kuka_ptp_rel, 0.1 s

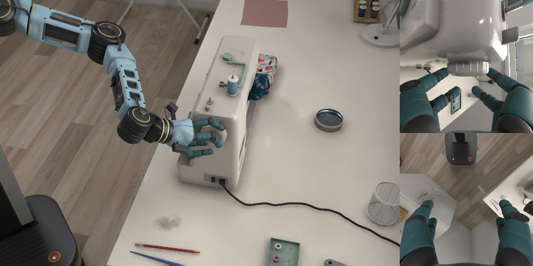R joints 138 -4 -103 61 140 -100 -26, 406 72 525, 0 0 -100, 0 100 0, 112, tips 19 -66 131, 19 66 131, -19 66 131, -19 -66 131. L joints 48 59 -55 81 11 -89 -101, 550 584 230, 22 83 -51, 40 40 82, 60, tips 19 40 128, 19 -36 127, -19 -18 124, -19 18 126. Torso joints 738. Camera 1254 137 1073, -62 36 -70, 52 86 -2

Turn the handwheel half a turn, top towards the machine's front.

R: PTP_REL {A1 0.02, A2 0.03, A3 0.01, A4 0.05, A5 0.01, A6 0.01, A7 0.03}
L: PTP_REL {A1 -1.03, A2 -0.15, A3 -0.93, A4 0.27, A5 -3.96, A6 0.09, A7 4.07}
L: GRIP(45.3)
